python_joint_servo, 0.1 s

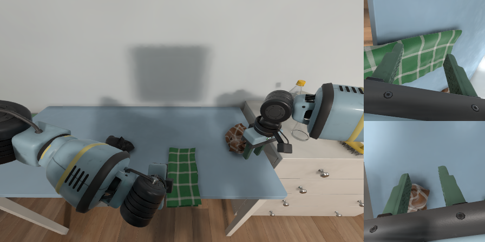R joints 128 48 -111 104 96 -77 33, 501 -256 924, 0 0 -100, -35 94 0, 40. L joints 118 22 -117 131 36 -83 25, 436 65 876, 63 -6 -77, 77 -7 64, 59. Torso joints 422. Base. Head 0 40. Camera 191 0 1340, 77 0 -64, 0 -100 0
right.servo_j([2.236, 0.835, -1.946, 1.811, 1.679, -1.337, 0.580])
right.gripper.move(0.040)
left.servo_j([2.052, 0.387, -2.047, 2.279, 0.622, -1.446, 0.442])
left.gripper.move(0.059)
torso.move(0.422)
base.move(0.000, 0.000, 0.000)
head.move(0.001, 0.698)

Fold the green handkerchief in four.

left.servo_j([2.021, 0.378, -2.152, 2.350, 0.385, -1.541, 0.543])
left.gripper.move(0.056)
